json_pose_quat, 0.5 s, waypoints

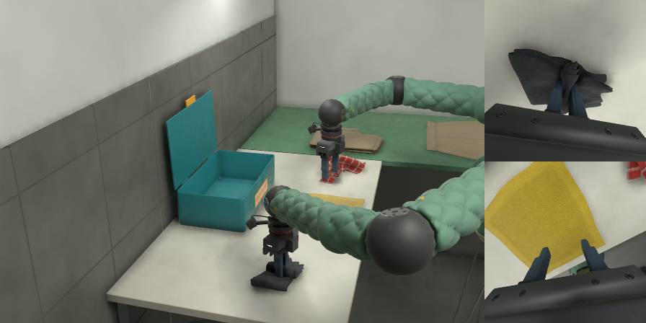R 642 -18 132, 0 0 -100, -17 -99 0, 56. L 617 445 21, 0 0 -100, -12 -99 0, 12. Base. Camera 92 1622 855, 44 -82 -37, -88 -47 -3
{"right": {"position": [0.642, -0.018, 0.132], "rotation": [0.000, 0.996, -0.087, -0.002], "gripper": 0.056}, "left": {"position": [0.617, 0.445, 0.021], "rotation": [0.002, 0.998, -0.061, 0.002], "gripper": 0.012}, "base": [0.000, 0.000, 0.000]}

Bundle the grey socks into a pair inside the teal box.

{"right": {"position": [0.643, -0.018, 0.132]}, "left": {"position": [0.628, 0.433, 0.093], "rotation": [0.003, 0.998, -0.062, 0.001], "gripper": 0.006}}
